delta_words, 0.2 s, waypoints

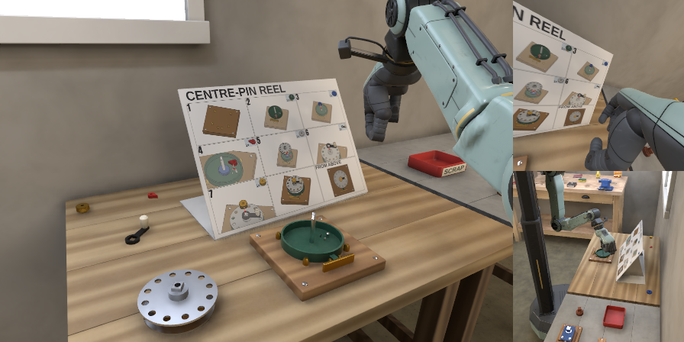R 237 190 669, 1 100 0, 18 0 98, 22, tips 22 30 128, 21 88 139, 8 53 88, -13 49 79. Base. Camera 365, 0 37 93, 100 -1 0

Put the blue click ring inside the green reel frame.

R right 28 up 13 away 40 tipaway 1 ccw 10 open 6t500495501i501502492m500500501r500500501
